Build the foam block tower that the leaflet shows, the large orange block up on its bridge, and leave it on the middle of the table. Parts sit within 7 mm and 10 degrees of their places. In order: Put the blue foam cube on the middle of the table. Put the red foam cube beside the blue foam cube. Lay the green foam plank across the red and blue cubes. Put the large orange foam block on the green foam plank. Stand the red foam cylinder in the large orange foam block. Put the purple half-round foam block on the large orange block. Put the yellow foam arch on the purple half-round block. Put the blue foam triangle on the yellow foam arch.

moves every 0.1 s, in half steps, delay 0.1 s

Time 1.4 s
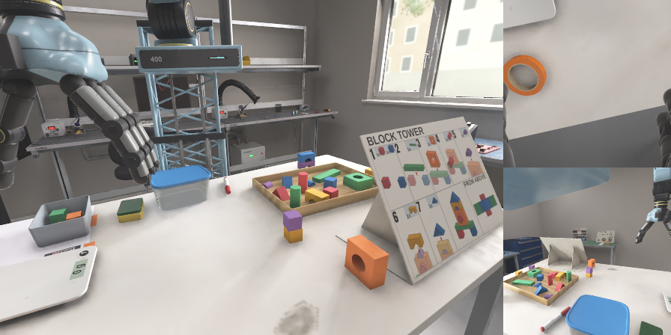C519 R438522335500600500599500516153t500408676i530590678m500590678r470590678e427367411

hold
Ri500503499r500503499
Ri500513494r500513494
Ri500520490r500520490
Ri500528483r500528483
Ri500521485r500521485
Ri500511491r500511491
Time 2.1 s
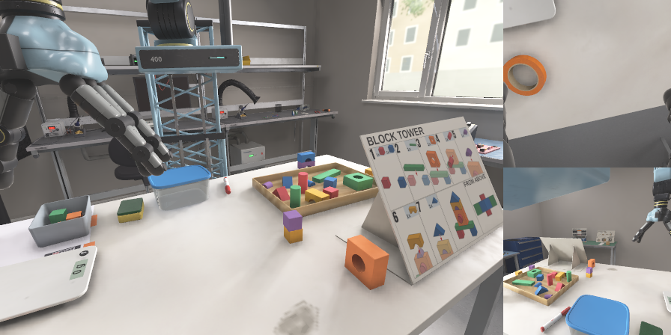C519 R438522335500600500599500516153t500407676i530619662m500590678r470619662e427367411

Ri500505496r500505496
hold
Ri500505496r500505496
R514486504500508500500i500505496r500505496
R535466512498518499500
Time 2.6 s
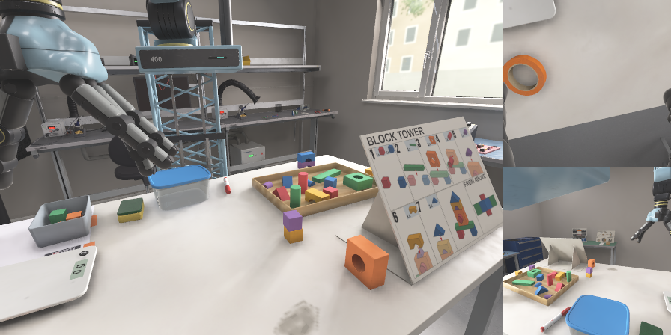C519 R438522335500600500599500516153t500407676i530622660m500590678r470622660e427367411

R560446519496530499500
R575436525496536499500
R583438527496540499500
R586444528498540499500
R590456529497540497500
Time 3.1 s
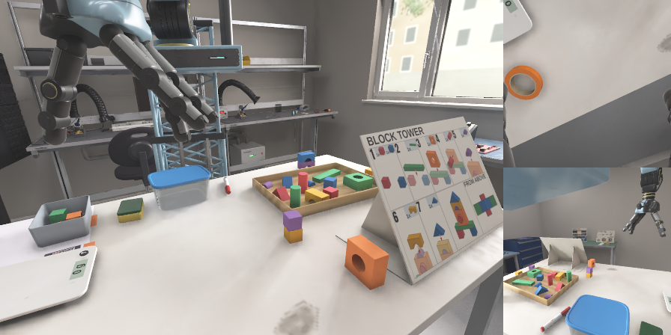C519 R456508340501600496599499483153t500407676i530623659m500590678r470623659e441354421

R595466530497540497500
R599478530495540497500
R602488532497540497500
R604496533497538497500
R602498534497538497500
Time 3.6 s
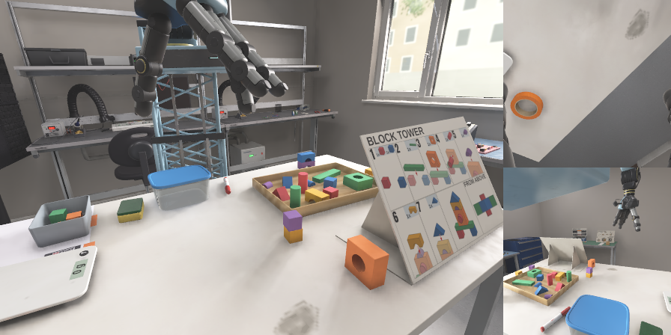C519 R478502347501600492588495453153t500407676i530623659m500590678r470623659e455350429

R602500534494540495500
R602500534494540495500e581502538
R602500534496538495500e581504540
R602500532496538495500
R602500532496538495500
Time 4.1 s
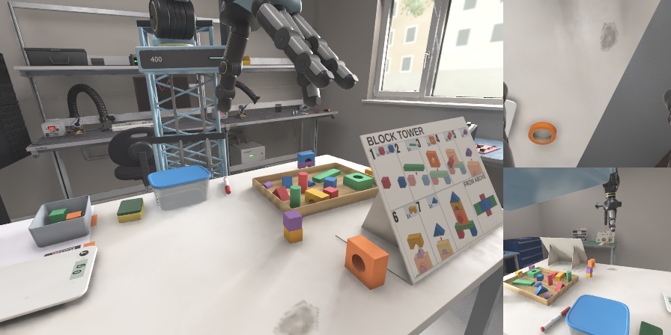C519 R504502355502599488567490426153t500407676i530623659m500590678r470623659e474350437

R602500532496540495500
R602500532496540493500
R604500531496538493500
R602500534496538493500
R602498534496538493500
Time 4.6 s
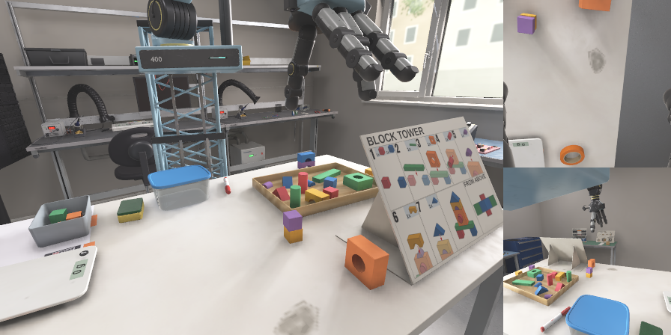C519 R530502362502599485537485408153t500407676i530623659m500590678r470623659e493353448

R602500534496540493500
R602502532495540491500
R602500532495538491500
R602500532495538491500
R602498534495538491500
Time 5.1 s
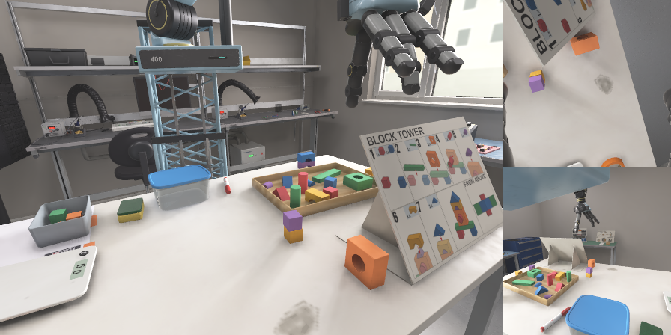C519 R555502370503598480502480402153t500407676i530623659m500590678r470623659e510359460

R602500534495538491500e566540559
R602500532495538491500e564542558
R602502532495538489500e561546555
R602500532495538489500e556548552
R600500532497538489500e551552551
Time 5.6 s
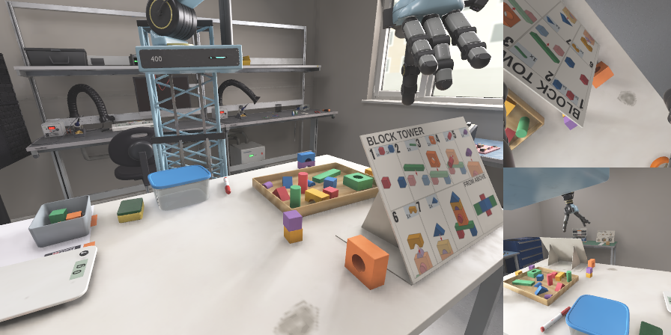C519 R581502378503597476467478408153t500407676i530623659m500590678r470623659e526369474

R602500532497538489500
R602502532496538487500
R600500532496536487500
R597500531497536489500
R586500528497532489500
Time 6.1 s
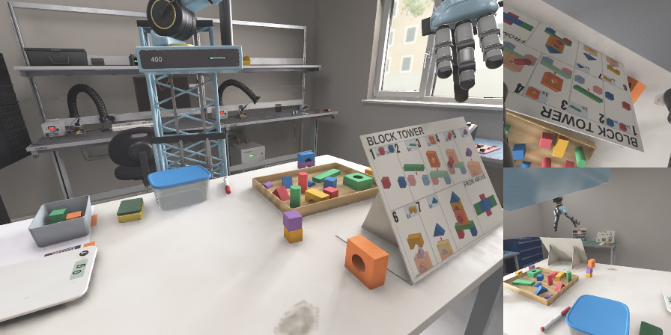C519 R609502386504596472434481427153t500407676i530623659m500590678r470623659e540386486

R574502523497528490500
R546500515498518492500
R521498506
R502498499
hold
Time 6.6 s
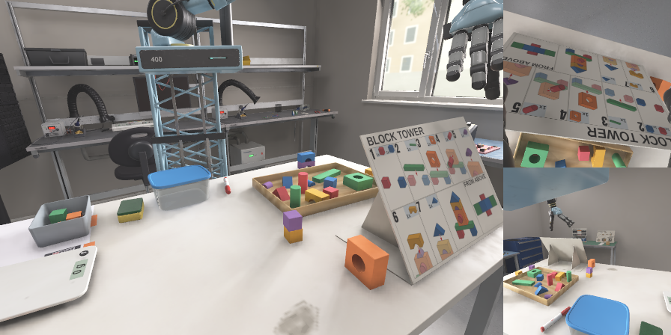C519 R620502390504595470424483437153t500407676i530623659m500590678r470623659e544393489

hold
R483498520501506498500t500502500m500498500
R465498542503516497500t500505500m500495500
R446496569506524494500t500508500m500492500
R436498586508530493500t500510500m500490500
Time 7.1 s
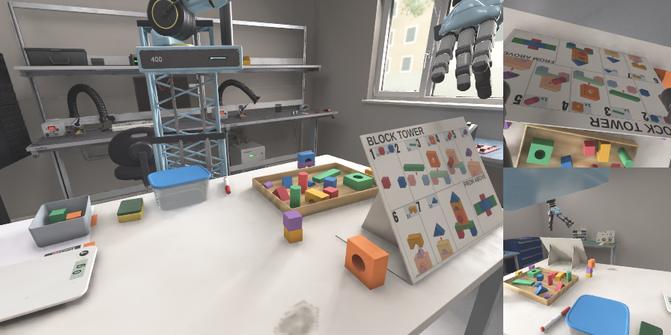C519 R614502397504596471418487444149t500413676i530623659m500585679r470623659e542387496

R428500593508532493500t500510500m500490500e478440578
R427500596508532493500t500509499m500490499e476444578
R427498596509532495500t500507499m500490499
R427498596511534495500t500506500m500490500
R428500593511534497500t500506500m500489500
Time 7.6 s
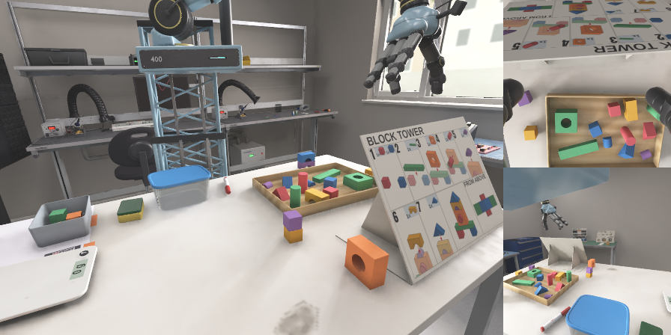C519 R597502421504597477405497469120t500425676i530623659m500568678r470623659e535372514

R429500595510534497500t500507500m500489500
R427500596510534497500t500508500m500488500
R427504596510534497500t500509500m500489500
R429518591510534497500t500509500m500489500e473476556
R436538584510534499500t500509500m500489500
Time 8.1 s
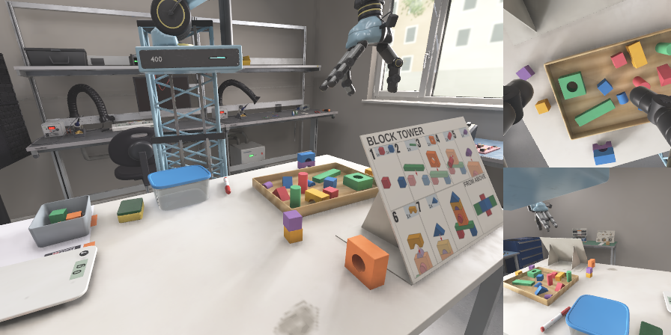C519 R579504444503599484400503498092t500436676i530623659m500551678r470623659e526361528

R447566573510534499500t500509500m500488500
R460588554508534500500t500509500m500488500
R473606533508534500500t500509500m500490500
R481614520508534500500t500509500m500495500
R486618517510532497500t500510500m500497500
